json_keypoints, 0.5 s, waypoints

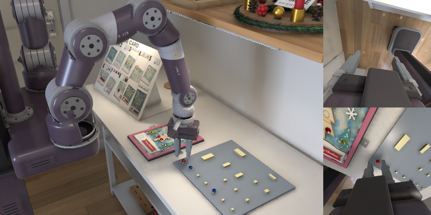R 394 -215 830, 0 1 -100, 71 -70 -1, 26. L 109 447 902, 0 -1 -100, 0 -100 1, 94. Base. Camera -91 -960 1495, 42 77 -48, 87 -49 -3
{"right": {"points": [393.9, -216.6, 949.9, 377.4, -199.1, 830.1, 410.2, -231.4, 829.7]}, "left": {"points": [109.4, 448.5, 1021.6, 109.5, 390.3, 902.1, 109.5, 504.3, 901.1]}, "base": [0.0, 0.0, 0.000]}

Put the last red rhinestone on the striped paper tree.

{"right": {"points": [395.8, -217.4, 928.8, 379.2, -201.0, 808.9, 411.9, -233.3, 808.8]}, "left": {"points": [109.5, 449.0, 1021.3, 109.5, 390.8, 901.9, 109.5, 504.8, 900.8]}}
